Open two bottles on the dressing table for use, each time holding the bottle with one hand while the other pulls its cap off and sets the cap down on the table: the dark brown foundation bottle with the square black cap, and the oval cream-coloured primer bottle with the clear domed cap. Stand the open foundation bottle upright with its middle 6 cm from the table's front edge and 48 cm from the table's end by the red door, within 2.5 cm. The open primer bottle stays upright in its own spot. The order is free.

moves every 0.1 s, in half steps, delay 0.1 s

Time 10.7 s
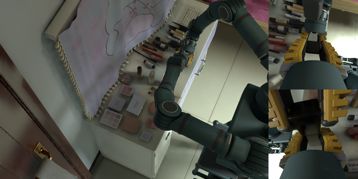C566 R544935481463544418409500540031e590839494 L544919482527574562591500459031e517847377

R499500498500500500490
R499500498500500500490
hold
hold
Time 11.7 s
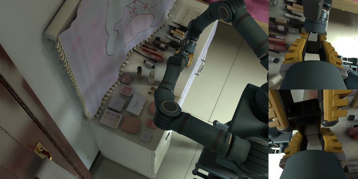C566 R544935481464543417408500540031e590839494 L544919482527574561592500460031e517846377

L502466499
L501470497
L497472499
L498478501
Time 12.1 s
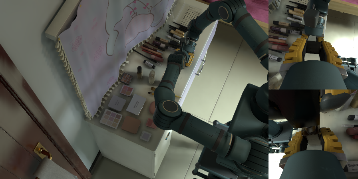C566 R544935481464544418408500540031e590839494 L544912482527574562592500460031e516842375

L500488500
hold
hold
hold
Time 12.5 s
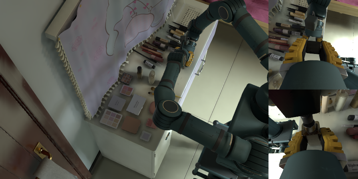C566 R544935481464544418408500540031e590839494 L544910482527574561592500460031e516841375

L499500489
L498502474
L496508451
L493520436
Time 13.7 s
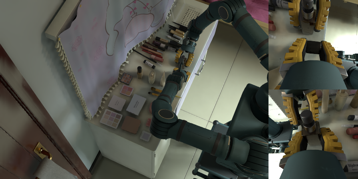C566 R544935481464544418408500540031e590839494 L543936466527574561592500460031e513850369

L498514501
hold
hold
hold
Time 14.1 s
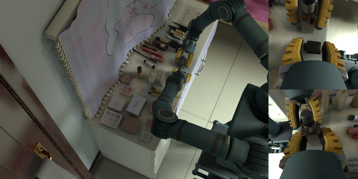C566 R544936481464544418408500540052e590839494 L543938466527575561592500460051e514852370

hold
R500500500
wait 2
R504494507 L500490496
R509484518 L498476492
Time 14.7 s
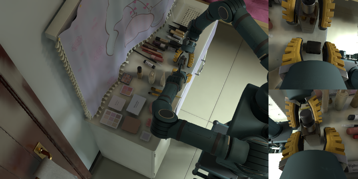C566 R544936481464544418408500540052e590839494 L543938466527575561592500460051e513851369

R515472535 L493456486
R517462548 L489438481502500499500
R496458555504502498500 L474424479
R467462556505502497500 L463418480504498498500
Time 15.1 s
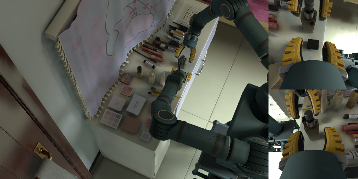C566 R547929489463544418409500541052e593835495 L541927462527574562592500460051e511843362

R435474545507502496500 L453418481504498498500
R415486526507502496500 L445424483505496497500
R407496497505502497500 L429442479507494496500
R409504469504500498487 L415466473507494496491
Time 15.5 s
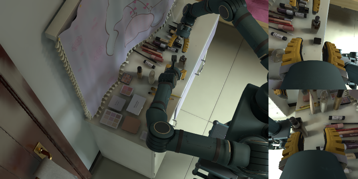C566 R532924497464549421409500542052e587839491 L530910458526572565593500462051e508841348

R419512444500496500500 L405492471509494496500
R429516432496496502500 L406512473510494497500
R441514433496496502500 L416518474508494498500
R449512438496496502500e464518471 L424516477508494498500
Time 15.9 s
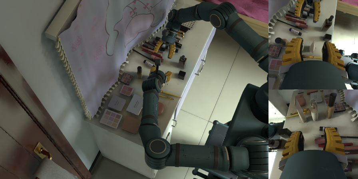C566 R516927485466548419408500539051e578844485 L511909452525567570594500466044e507854336

R465510457498496501500e471516477 L447512484505496497500
R479506475 L469510491502496499500
R491502491 L486504498
hold
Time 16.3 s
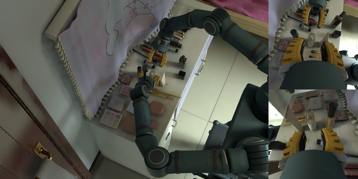C566 R509928477468547418407500537040e574846482 L500911449524565573595500469044e507859334

R500500500
hold
L502500499
hold
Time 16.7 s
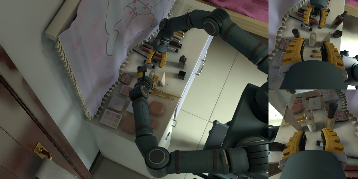C566 R509928477467547418407500537040e574846482 L500911449523565573595500469044e507859334

R498502496 L501504502
R497506488500498500500 L503510510502502499500
R494514474 L504522518502504499500
R490522461500496500500 L507536528500504500500
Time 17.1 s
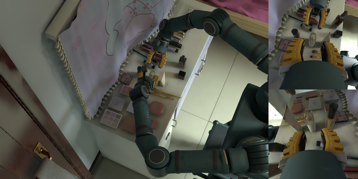C566 R508929476468547418407500537040e573846481 L501913450524564573595500468044e508862336

R489526454 L511544532500504500500
R490524461 L511544532500504500500
R488518466 L510538529
R488516470 L507530523
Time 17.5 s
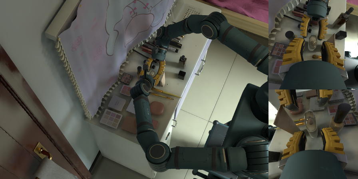C566 R506934467469547417406500535040e570849478 L503922457527564572594500466044e509869343

R491514473 L507524519
R494512478 L506518513
R495508485 L504510509
L500506504
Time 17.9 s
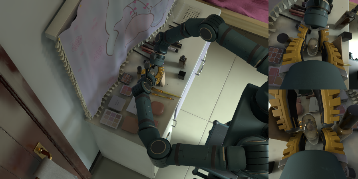C566 R504937462469547417406500535040e569850476 L504926461527564572594500466044e510872347

L499502503500502500500
hold
R500500500500498500460 L502500499500500500460
L502500499500500500460
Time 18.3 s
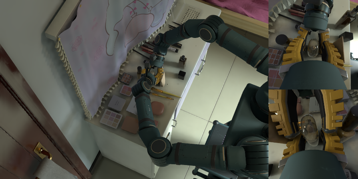C566 R504937461469547417406500535040e569850476 L504927461527564572594500465044e511872347

L500500500500500500460
hold
L500500500500500500462
hold
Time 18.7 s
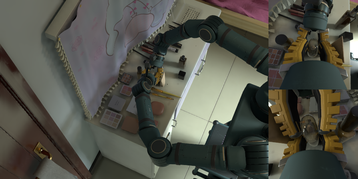C566 R504937461470547417406500534027e569851476 L504927461527564572594500465026e511872347

hold
hold
hold
hold
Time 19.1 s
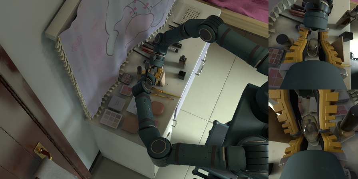C566 R504937461470547417406500534026e569851476 L504926461527564572594500465025e511872347

R499502498 L503496501
L503488501
L501482502
R500504500500502500500 L502474504
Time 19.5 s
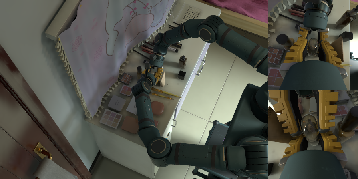C566 R504936461470547417406500534026e569850476 L504926461527564572594500465025e510871347

R500508500 L501464502
R499506498 L500460500
L499470498
L500476500
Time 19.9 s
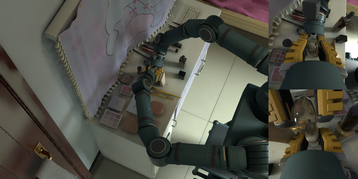C566 R504937461469547417406500535026e569851476 L504918461527564572594500465025e509866346

hold
L498496501
hold
hold
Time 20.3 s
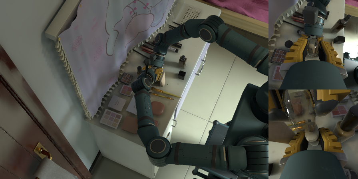C566 R504937461469547417406500535026e569851476 L504917461527564572594500465025e509865346

L496490493
L499482485
L514476475498500501500
L538474473495502503500
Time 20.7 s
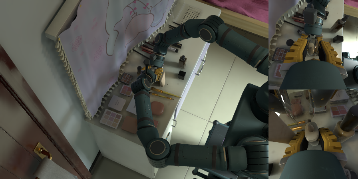C566 R504937461469547417406500535026e569851476 L505913458527564572594500465025e508862342

L569482477493506504500e492436488
L592496484492506502500e495432504
L603506487490506503500
L598514490490506503500
